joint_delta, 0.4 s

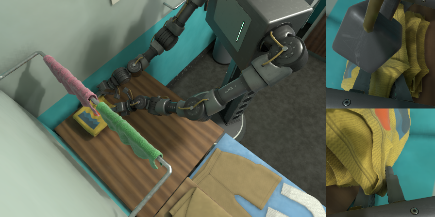R joints 35 -1 -27 49 11 -28 -84, 775 -144 827, 85 3 -53, 50 24 83, 17. L joints 49 0 -90 45 16 -25 2, 724 -40 826, 85 -33 -41, -50 -24 -83, 25. Torso joints 815. Base. Camera 635 570 1882, -15 -43 -89, -93 37 -2

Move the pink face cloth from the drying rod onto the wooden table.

R492503499509503506501508 L497500495502510498494499 B500500500
